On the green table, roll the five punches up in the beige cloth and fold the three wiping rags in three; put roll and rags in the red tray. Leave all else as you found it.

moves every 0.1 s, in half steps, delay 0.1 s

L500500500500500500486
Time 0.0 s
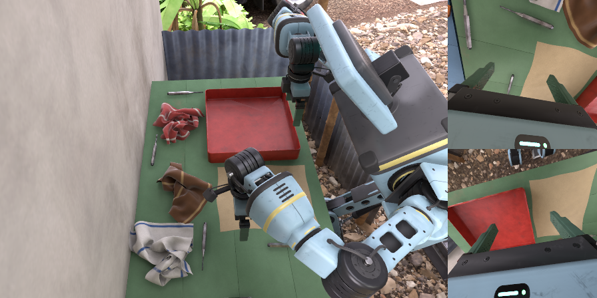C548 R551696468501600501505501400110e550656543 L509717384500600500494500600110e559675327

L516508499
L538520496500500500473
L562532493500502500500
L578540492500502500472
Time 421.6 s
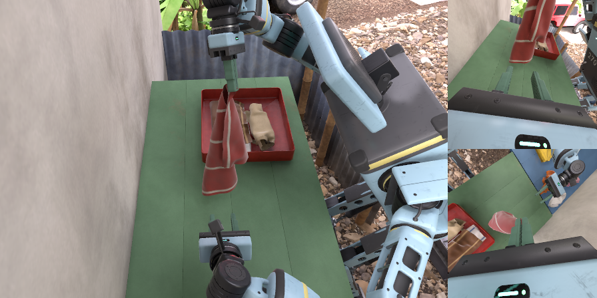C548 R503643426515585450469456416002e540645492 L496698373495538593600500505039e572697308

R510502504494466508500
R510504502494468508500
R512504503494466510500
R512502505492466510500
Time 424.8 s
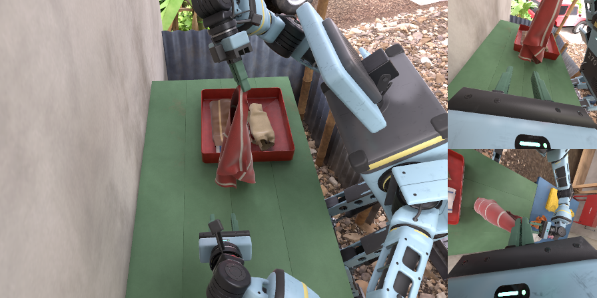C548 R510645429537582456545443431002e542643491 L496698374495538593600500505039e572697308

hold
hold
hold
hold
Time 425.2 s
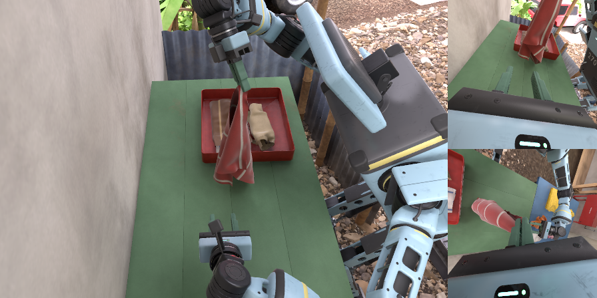C548 R510645429537582456545443431002e542643491 L496698374495538593600500505039e572697308

hold
hold
hold
hold
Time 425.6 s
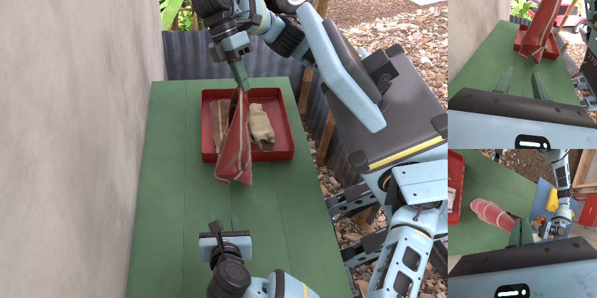C548 R510645429537582456545443431002e542643491 L496698373495538593600500505039e572697308

hold
hold
hold
hold
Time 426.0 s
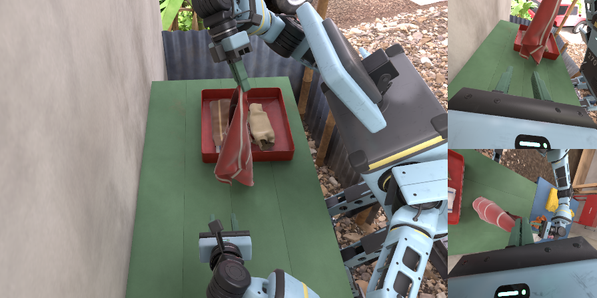C548 R510645429537582456545443431002e542643491 L496698373495538593600500505039e572697308

hold
hold
hold
hold
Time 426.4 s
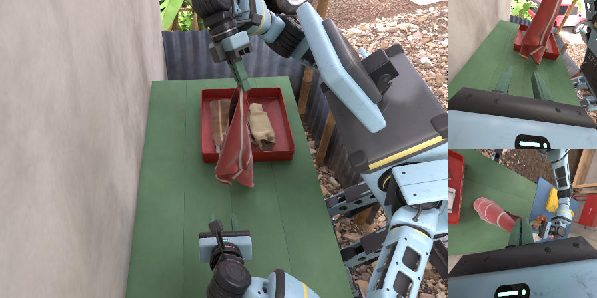C548 R510645429537582456545443431002e542643491 L496698373495538593600500505039e572697308

hold
hold
hold
hold
R498500500500504500500 L502500508504496500500
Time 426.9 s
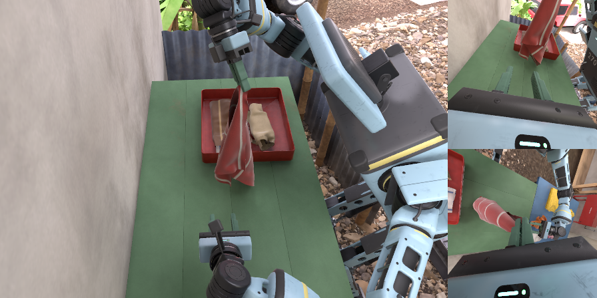C548 R510645429537582456545443431002e542643491 L496698374495538593600500505039e572697308

R498500500500510500500 L505502518508492500500e514502491
R498498500500512500500 L509502524512492503500e523502487
R498498500500514500500 L509500528514490505500e525508487
R496498500498518500500 L509502530514488505500
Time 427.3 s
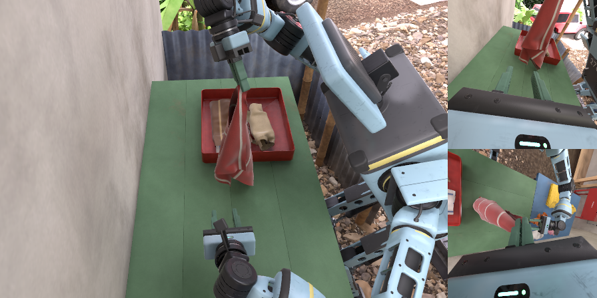C548 R509645429533582453538443427002e541643495 L498698379488530595599501512039e576698305

R496498500498520500500 L508502532516486505497
R496498500500520500500 L510502537518486505500
R496498500500520500500 L512502537518486505500e524530493
R494498500500522500500 L512502537520484505500e522534495
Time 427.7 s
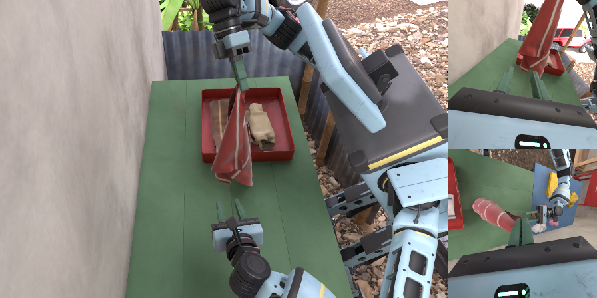C548 R508645429525582448527443423002e541642502 L500698386477517596597503522036e582703303

R494498500498524500500e507490528 L510502539520484503500e524532499
R496498500498522500500 L510502539518484505500e518534499
R496496502500522500500 L510502537518484505497e516540503
R494498502500522498500 L512502535518486505500e514542505
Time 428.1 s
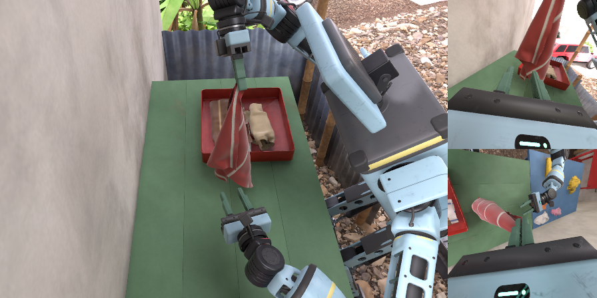C548 R507644429516582445513443419002e542640508 L502699395465503594594502535033e585711303

R496498500500520498500e497504516 L510502533518488505500e510538506
R496498500500518500500 L509502530516488505500e506540510
R496500500500516500500e497506512 L509502526514488503500e505540512
R498500500500514500500 L509502522512490503500e503536512
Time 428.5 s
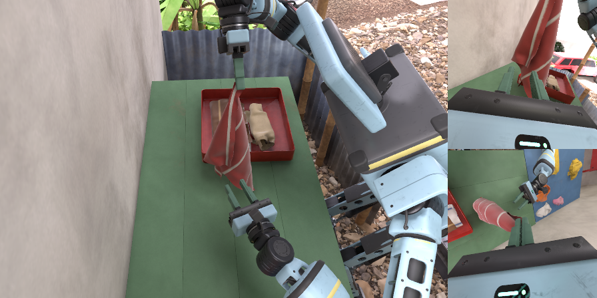C548 R506644429508582443502443418002e542641511 L504699402456491590590501544033e587719305

R498498500500512500500 L505500518510492502500e502528510
R498498502e498504504 L504500510506496502500
hold
hold
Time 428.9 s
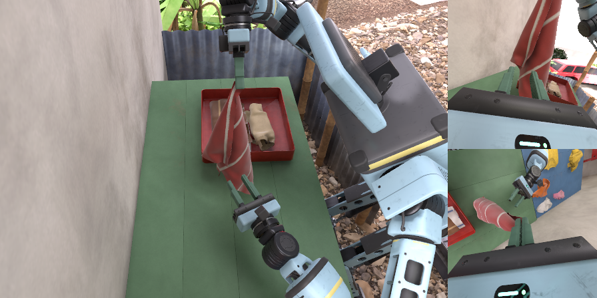C548 R506644429505582443497443418002e542641512 L505700404453486587588500547033e588723307

hold
hold
hold
hold
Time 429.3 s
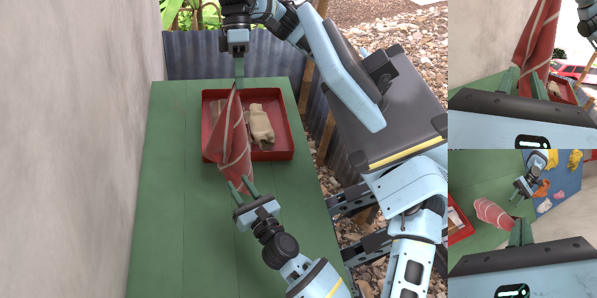C548 R506644429505582443497443418002e542641512 L505700404453486587588500547033e588723307

hold
hold
hold
hold
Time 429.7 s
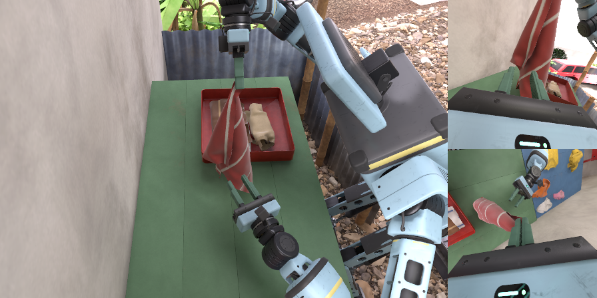C548 R506644429505582443497443418002e542641512 L505700404453486587588500547033e588723307

hold
hold
hold
hold
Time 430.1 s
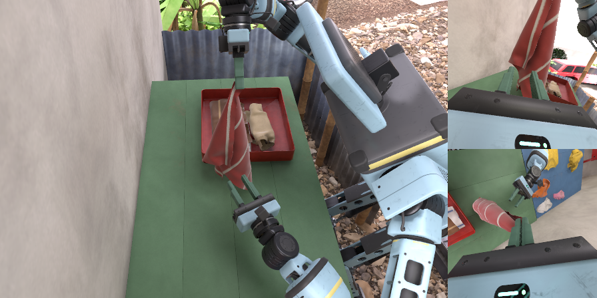C548 R506644429505582443497443418002e542641512 L505700404453486587588500547033e587723307

hold
hold
hold
hold
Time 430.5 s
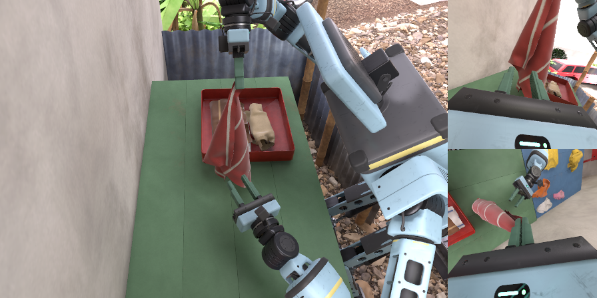C548 R506644429505582443497443418002e542641512 L505700404453486587588500547033e588723307

hold
hold
hold
hold
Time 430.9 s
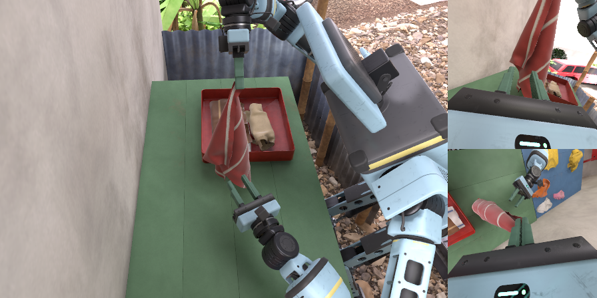C548 R506644429505582443497443418002e542641512 L505700404453486587588500547033e588723307

hold
hold
hold
hold
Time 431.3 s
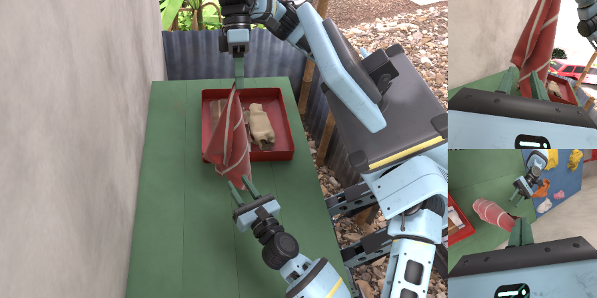C548 R506644429505582443497443418002e542641512 L505700404453486587588500547033e588723307

L500500502
hold
L500500500
hold
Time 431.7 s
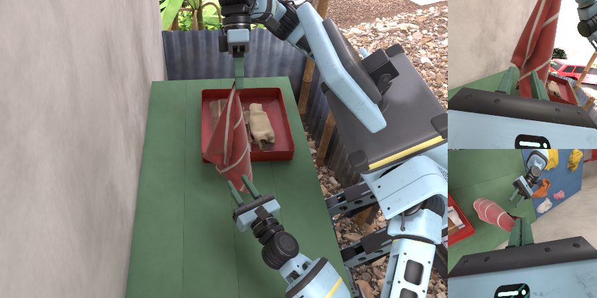C548 R506644429505582443497443418002e542641512 L505700404453486587588500547033e587723307

hold
hold
hold
hold
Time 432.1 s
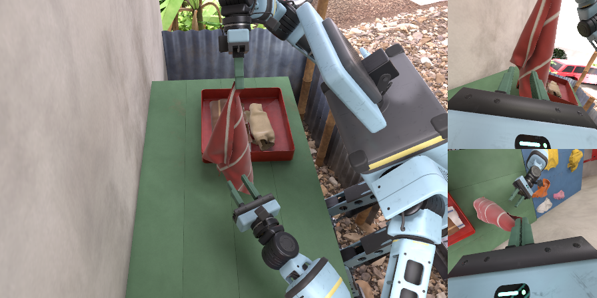C548 R506644429505582443497443418002e542641512 L505700404453486587588500547033e587723307

hold
hold
hold
L496498510500500500497
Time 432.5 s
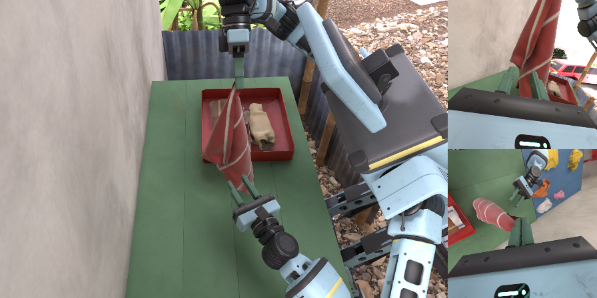C548 R506644429505582443497443418002e542641512 L505700404453486587588500547033e587723307

L491496520
L487496527
R500500500 L482496531
L482496533
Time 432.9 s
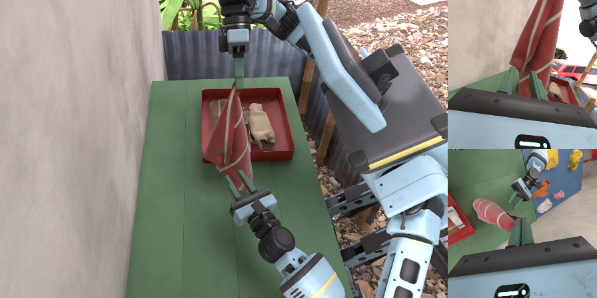C548 R506644429505582443497443418002e542641512 L502699410453486587588500547030e581722309

L482494535500500500497
L484494535
L484494533
L487496527
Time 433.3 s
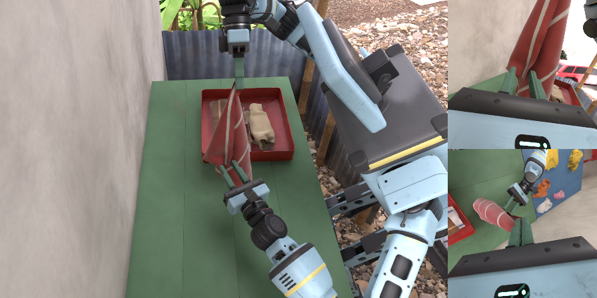C548 R506644429505582443497443418002e542641512 L498697417454486587588500547027e573720312

L489496521
L493498512
hold
hold
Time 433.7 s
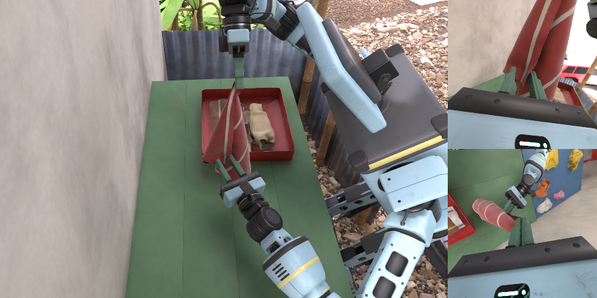C548 R506644429505582443497443418002e542641512 L497697420453486587588500547027e570718314

hold
hold
hold
L500500500500500500497
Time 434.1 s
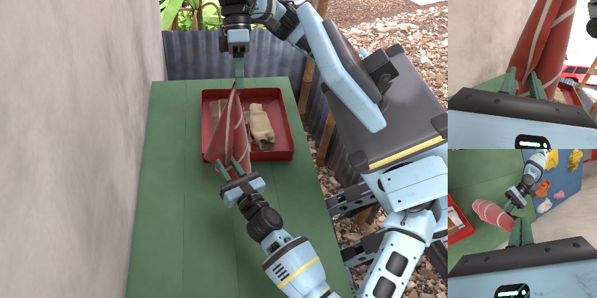C548 R506644429505582443497443418002e542641512 L497697420453486587588500547027e570718313

hold
L500500500500500500494
hold
hold
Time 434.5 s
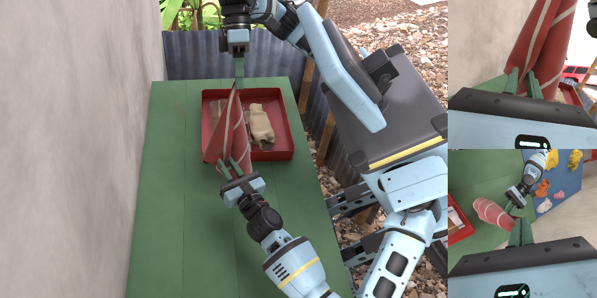C548 R506644429505582443497443418002e542641512 L497697420453486587588500547018e570718313

hold
L500500500500500500490
hold
hold
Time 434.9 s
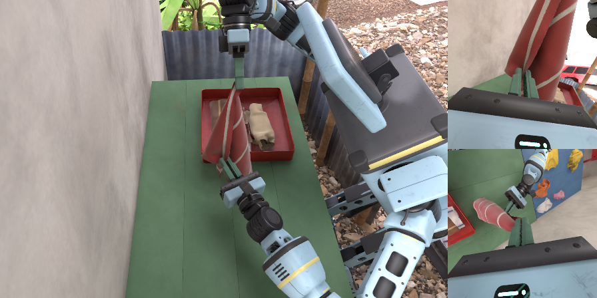C548 R506644429505582443497443418002e542641512 L497697420453486587588500547006e570718313

hold
L500500500500500500495
hold
hold
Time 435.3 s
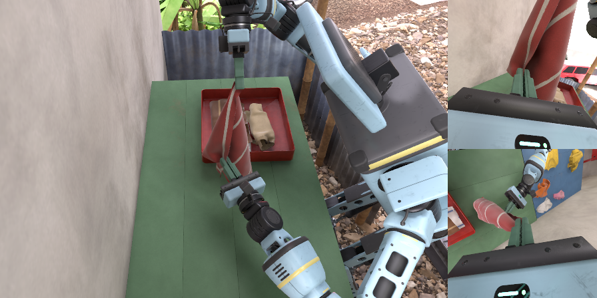C548 R506644429505582443497443418002e542641512 L497697420453486587588500547002e570718313

hold
hold
hold
hold
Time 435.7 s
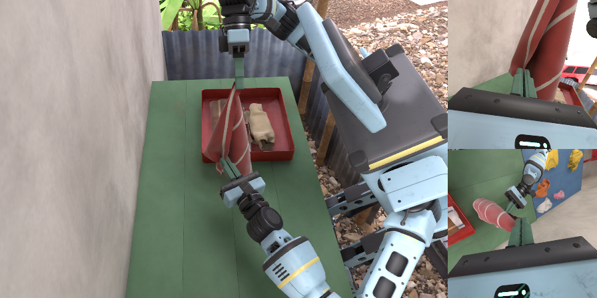C548 R506644429505582443497443418002e542641512 L497697420453486587588500547002e570718313

hold
hold
hold
hold
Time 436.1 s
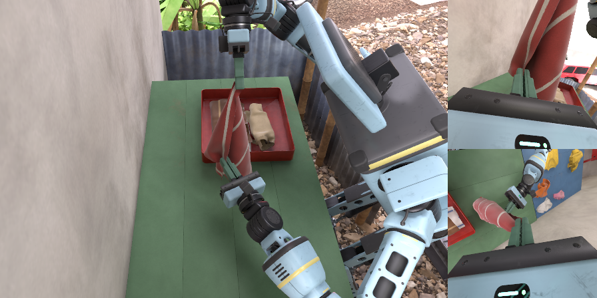C548 R506644429505582443497443418002e542641512 L497697420453486587588500547002e570718314

hold
hold
hold
hold
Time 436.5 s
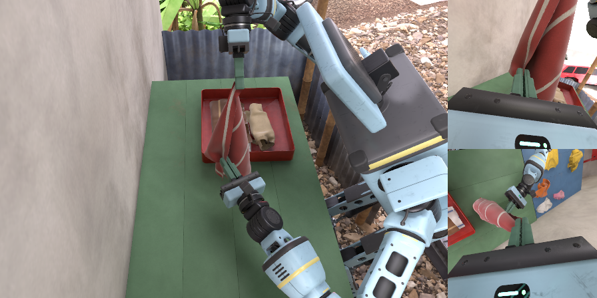C548 R506644429505582443497443418002e542641512 L497697420453486587588500547002e570718314

R498502504500508496500e496506502 L501496488494502496500
R498504508502514490500 L501492478486504493500
R496506510503518486500e494508502 L503488470482506493500
R496506510503522484500 L504486466480508491500
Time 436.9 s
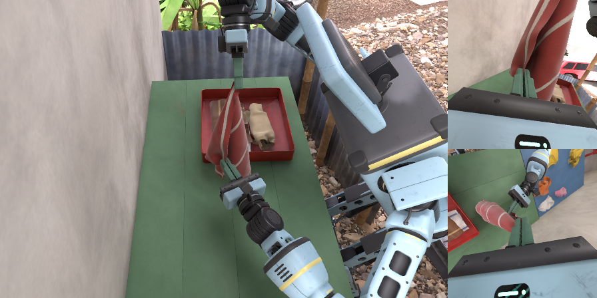C548 R505645430505582443487444418002e541642512 L497695416455495589589500545002e572710310

R493508512505526482500 L502484460477508489500
R493508514505526482500 L502482458475508489500
R493508514505526482500 L504482458475508489500
R493508514505528480500 L504482462475508489500
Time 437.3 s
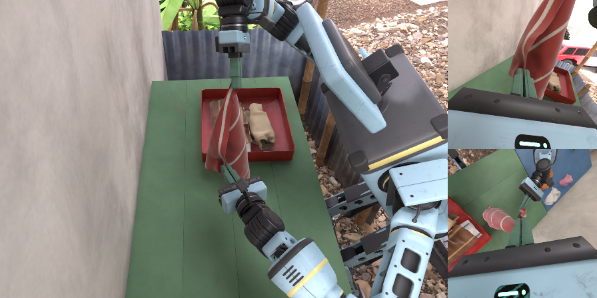C548 R504647433505584446464451421002e541643514 L498692407461515591592500539002e575698306

R493506514503526480500 L504478466474508491500
R495506514501524482500 L503478470476508491500
R495506514499524482500 L503478476478510491500
R495504512499522482500 L503476482480510493500
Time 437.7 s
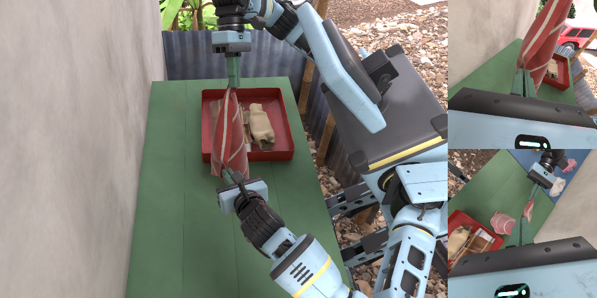C548 R503648436507584445442459429002e541643516 L499687400469534589594499534002e574691306

R496502510497520482500 L503472482480510495500e483464511
R496502510493520484500 L503470482480508493500
R497502512491522484500e491520526 L505470484480508493500
R495500512489522483500 L503470484480510493500
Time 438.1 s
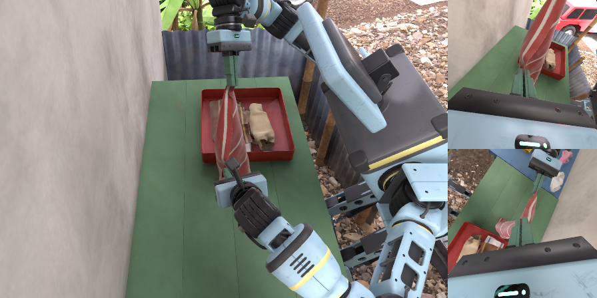C548 R502648439508580441427464442002e540645520 L500680396476548585596499527002e570684309

R496500510489522483500 L503466486480510493500
R496500508489520483500 L503466486480508495500
R496502508489520485500 L503466488480508497500
R496502508487520485500 L502466490480508497500
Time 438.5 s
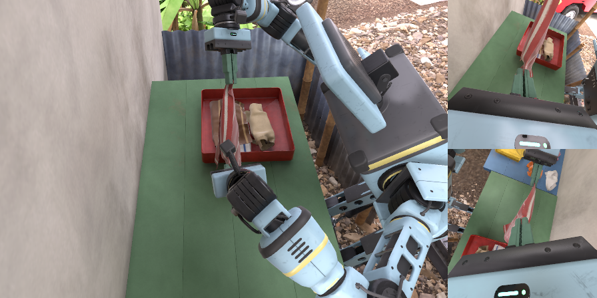C548 R501649440507574433415470457002e540649526 L500673393484561578598499521002e565677314

R496502510487518487500 L500464494480506497500
R496500508489518487500 L500464494478504499500
R496500506490518490500 L502464494476506503500e487452529
R498502506490516490500 L502464496476506505500e491450530
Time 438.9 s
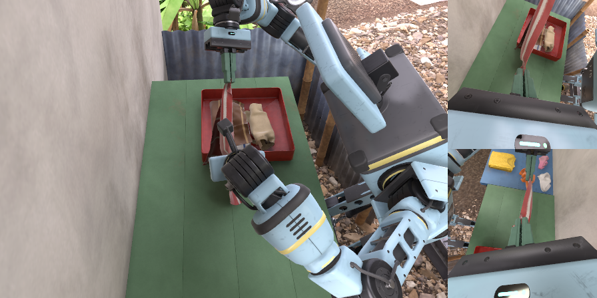C548 R500649442504567426407475473002e540651533 L500665391488573567599501517002e561668320

R498504506488516489500 L502460496474506509500
R496504506488518491500 L502460496473506511500
R496504506488516493500 L504458498473506511500
R498502504488514493500 L504460496473508511500
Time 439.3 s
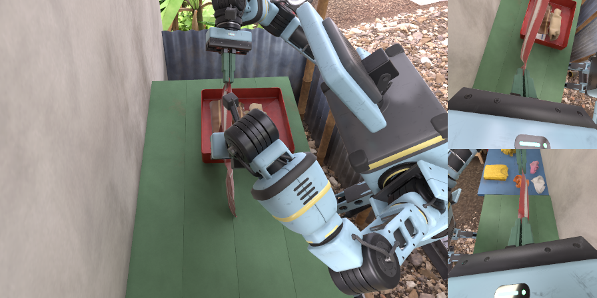C548 R499650443498561420403479486002e542654540 L501656391485584552599510511002e559657327

R498502504490512494500 L502466498477506511500
R498502504492510494500 L502474498484504507500
L502486498490504504500
hold
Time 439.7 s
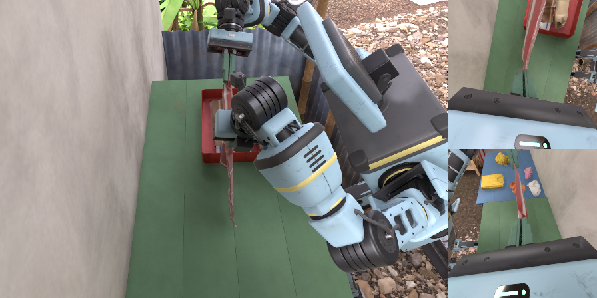C548 R499650444495556417402483494002e543656543 L502650390482589541598517505002e558651333

hold
hold
hold
R500500500500502500500
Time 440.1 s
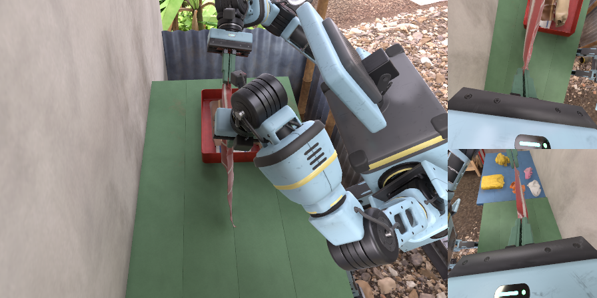C548 R499650444495556418402483494002e543656543 L502650390483589541598517505002e558651333

hold
hold
hold
hold
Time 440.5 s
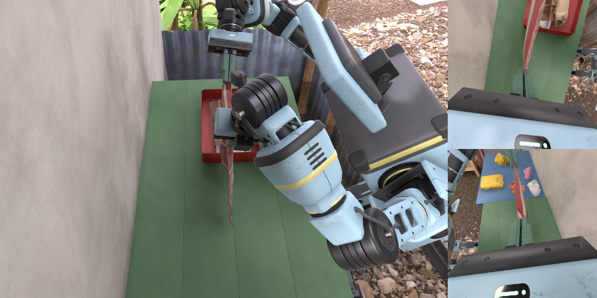C548 R499650444494556418402483495002e543656543 L502650390483589541598517505002e558651333

hold
hold
hold
hold
hold
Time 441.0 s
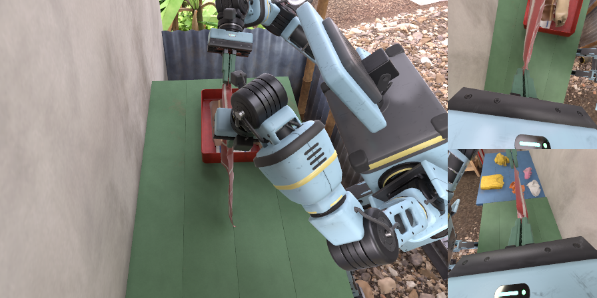C548 R499650444494556418402483495002e543656543 L502650390483589541598517505002e558651333

R494478510504500504500 L494472510512502507500
R489456518506502508500 L487446521521504511500e501486512
R489450523506502510500 L487438527523506511500
R487458529506502510500e499490488 L486444531524506509500
